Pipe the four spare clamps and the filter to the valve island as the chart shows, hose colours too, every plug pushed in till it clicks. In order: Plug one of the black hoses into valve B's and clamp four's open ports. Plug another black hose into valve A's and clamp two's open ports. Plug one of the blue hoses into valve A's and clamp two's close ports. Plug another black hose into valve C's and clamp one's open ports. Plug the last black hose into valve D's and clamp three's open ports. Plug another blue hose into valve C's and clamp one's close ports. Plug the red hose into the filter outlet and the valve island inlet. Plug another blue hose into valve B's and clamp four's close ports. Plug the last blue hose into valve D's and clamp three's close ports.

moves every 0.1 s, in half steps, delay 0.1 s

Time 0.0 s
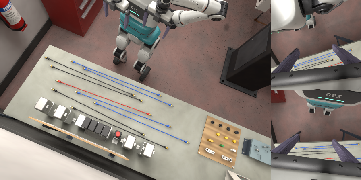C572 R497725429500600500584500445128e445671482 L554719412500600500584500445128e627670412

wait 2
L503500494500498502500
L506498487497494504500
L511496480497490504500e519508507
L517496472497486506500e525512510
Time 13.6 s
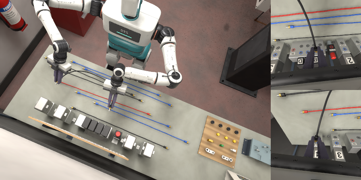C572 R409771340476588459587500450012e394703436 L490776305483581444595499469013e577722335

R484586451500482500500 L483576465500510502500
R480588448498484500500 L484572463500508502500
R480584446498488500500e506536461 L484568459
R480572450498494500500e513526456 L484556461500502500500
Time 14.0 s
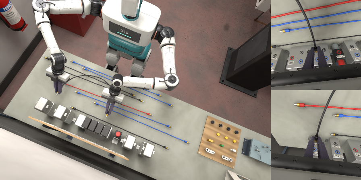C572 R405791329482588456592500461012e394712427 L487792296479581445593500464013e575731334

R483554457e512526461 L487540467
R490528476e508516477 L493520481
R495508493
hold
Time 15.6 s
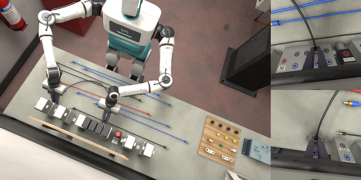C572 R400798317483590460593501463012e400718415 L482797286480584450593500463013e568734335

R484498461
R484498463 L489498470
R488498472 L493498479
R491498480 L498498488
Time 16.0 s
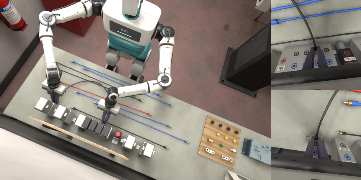C572 R400798317483590461593501463012e400717415 L482798285480584449593500463013e568734335

R496498489 L501498496
R497498493 L504498503
R499498494
hold
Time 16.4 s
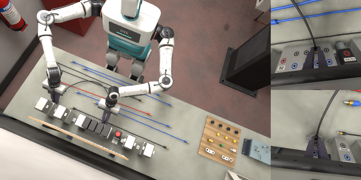C572 R400798317482589458593501463012e399717417 L482798285478582447593501463013e570734334

hold
L500500500500500500500 B500500500
hold
R499498494
hold
R499498496498500500510 L500500500500500500510
R500498498498500500508 L500500500500500500509
R500498502
R501500506496500501500
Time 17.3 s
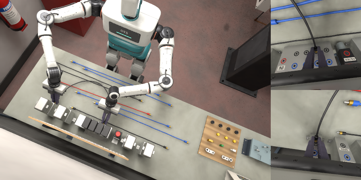C572 R400798317482589457593501463013e398717417 L482798285478582447593501463020e570734335

R502502511494502501500
hold
hold
hold
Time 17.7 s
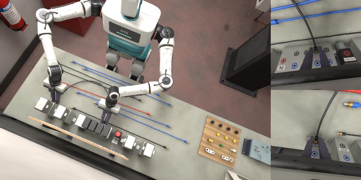C572 R401798319482587455592500462020e397717419 L482798285478582447593501463022e570734335

hold
hold
R500500500500500500480
hold
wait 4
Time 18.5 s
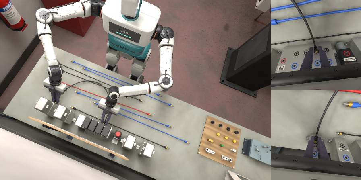C572 R401798319482587455593500462012e397717419 L482798285478582447593501463022e570734335

R498500502502500500500
R498498502506500499500
R498498498509500497500
R496498489
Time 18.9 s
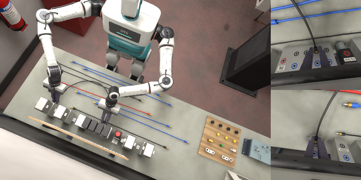C572 R401798319483590459593500462012e398717418 L482798285478582447593501463022e570734335

R491500482
R488500474
R485500469
hold
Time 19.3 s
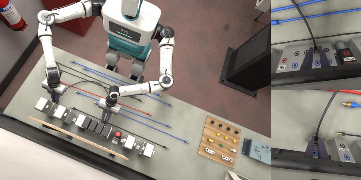C572 R400798318484590461593500462013e400717415 L482797285478582447593501463022e570734335

R489498480
R492498485
R495498491
R498498500
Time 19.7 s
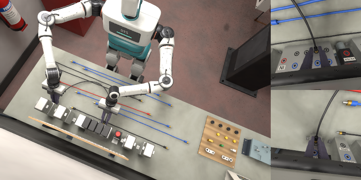C572 R400798318483590460593500462012e399717416 L482798285478582447593501463022e570734334

R499498504
R501498504
hold
hold
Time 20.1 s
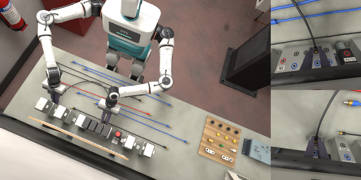C572 R400798318483589458593500462012e398717417 L482798284478582447593501463022e570734334

R500498502
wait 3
R500498502500500500510
R500498502500500500509
hold
hold
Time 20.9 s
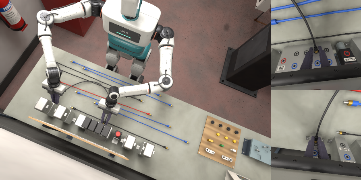C572 R400798318483589459593500462020e398717417 L482798285478582447593501463022e570734335

hold
hold
R503494505 L503492505
R509464520502500500500 L510462524
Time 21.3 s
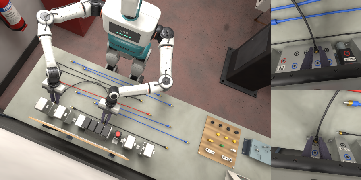C572 R401798318483589459593500462021e398717417 L482797285478582447593501463022e570734334

R513432534 L520430542500498500500
R517414543500502500500 L523412548
R515416547500506500500 L527414547500494498500
R503436553500518500500 L536436542502480498500
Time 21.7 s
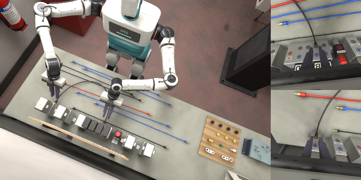C572 R404780327482589459592500461021e395709426 L487780295479582447594501465022e576725334

R495462558500530500500 L546464538502468500500
R487488555502534500500 L550488530502464500500
R482504548502536500500e500486514 L549504522504462501500
R480512545500538502500 L549512520504462499500
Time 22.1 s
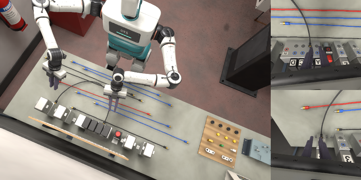C572 R401776339472589464579501439021e394705433 L497776302493583444599502490022e577722335

R482512546500536502500 L549512522502462498500
R482510548502536502500 L547510524502462500500
R482510548500536502500 L547512524502462500500
R484510546500536500500 L547512522502462500500e498484502
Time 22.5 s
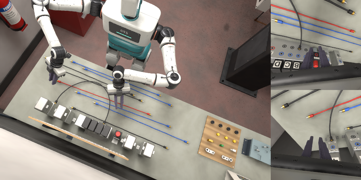C572 R397778349462588473559501420021e393704435 L508778307508584446598502519022e577723335

R482510548500538500500 L547512524504462501500e499466504
R482510548500538502500 L546510526504462501500e497462506
R484512548502536502500 L546510526502462498500e495458507
R484512548502536502500 L547510524502462498500e499460508
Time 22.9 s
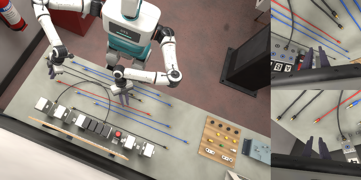C572 R393781360455588485534501406021e393705437 L518781313523584452589502546022e577715336

R484510548500536502500 L547510524504462501500e503462509
R484510546500536502500 L546510526504462501500e505470507
R486510548500536500500 L546510528502462500500e505474507
R486512548500536500500 L544510527502462500500e507478507
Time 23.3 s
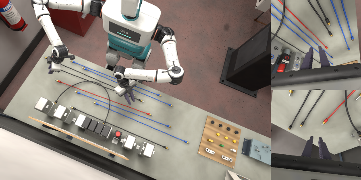C572 R390783370452587497507501400021e392705439 L529783318536585462571502570022e577708337

R486510548500536502500 L544510526504462501500e512490504
R486510548500536502500 L544510527504462501500
R486514546500536502500 L546514528502462500500e518494503
R486528546502536502500 L544528527502464500500e516494503
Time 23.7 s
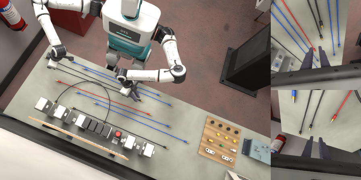C572 R386786381452587510479500402021e391707441 L539786325544586475548501588022e581706338

R489544543500532500500 L539542525502468500500e512510498
R494560525500520500500e492532497 L524560514502480500500
R499564508e494536489 L507564505502492500500
R500538500e497522491 L500540502
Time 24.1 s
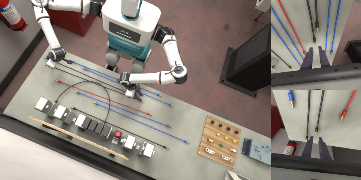C572 R385798387453587519463500407021e389713440 L544797328547587484533500594022e582710337

L500512500
R500500500 L500500500
R500500500
hold
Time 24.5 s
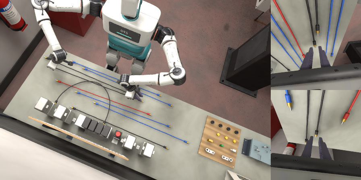C572 R385799387453587518464500407021e389714440 L544799328547587484533500594022e581711337

hold
R500498498
hold
hold
R500504500 L500504500
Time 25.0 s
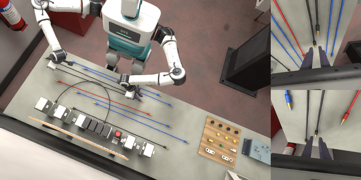C572 R385799387453587518464500407021e389714440 L544799328547587484533500594022e581711337

R500520502500498500500 L505520497498502500500
R498538502500496500500e493524503 L507538495
R498544502500496500500e494534501 L505544497500502500500
R500540502 L500540498
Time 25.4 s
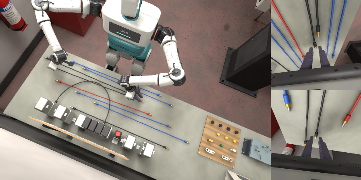C572 R384804387453587517466500406021e389719439 L545805328547586483534500594022e581715336

R500524500 L500524500
hold
hold
hold
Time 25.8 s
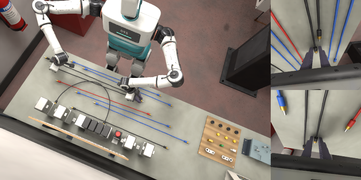C572 R384809387453587517466500406021e388720439 L545809327547586483534500594022e580717336

R500500500500500500479 L500500500500500500479
hold
hold
hold
hold
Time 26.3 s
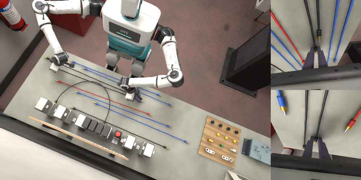C572 R384809387453587517466500406013e388720439 L545809327547586483534500594013e580717336

hold
R502480498498498500500 L500484500500502500500
R507446495498494500500 L500456498500504500500
R514416490498486500500 L499430496500510502500
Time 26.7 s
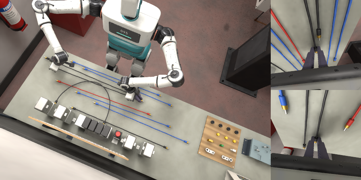C572 R385803387453587515468499405012e388718441 L545804327547587482536500593013e581714336

R523404482496478497500 L499418494499518504500
R530402477494474497500 L498414489499524504500
R533404473494472497500 L498412488498526502500
R542410466494470497500e507462505 L498416488498528502500e533454522
